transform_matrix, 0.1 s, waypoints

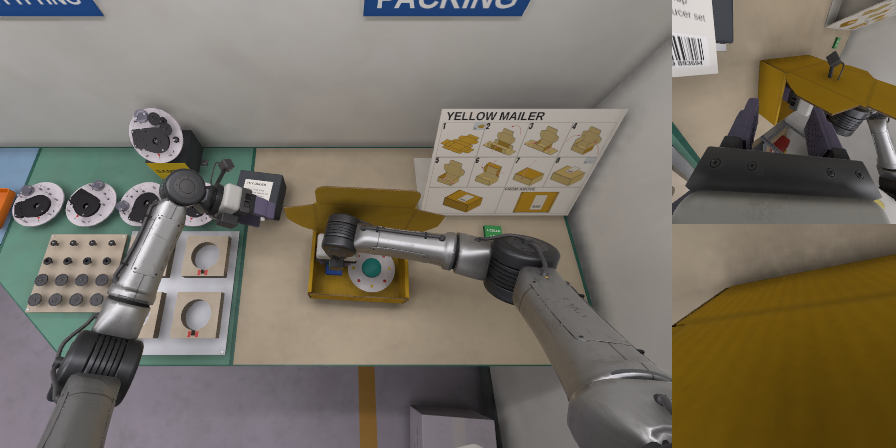R 427 -50 47, 2 8 -100, -26 -96 -9, 51. L 525 99 169, -19 -75 -64, -15 -62 77, 58. Base. Head -11 69. Camera 215 -11 834, 36 -7 -93, -20 -98 0
right matrix: 0.966 -0.257 0.022 0.427 -0.258 -0.962 0.084 -0.050 0.000 -0.087 -0.996 0.047; gripper: 0.051
left matrix: 0.970 -0.154 -0.186 0.525 -0.242 -0.621 -0.746 0.099 -0.001 0.769 -0.639 0.169; gripper: 0.058
base: 0.000 0.000 0.000
head: -0.199 1.199

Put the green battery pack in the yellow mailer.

right matrix: 0.966 -0.258 0.021 0.415 -0.258 -0.962 0.084 -0.050 -0.002 -0.086 -0.996 0.092
left matrix: 0.971 -0.152 -0.183 0.525 -0.238 -0.632 -0.737 0.099 -0.004 0.760 -0.650 0.169
base: 0.000 0.000 0.001
head: -0.202 1.197
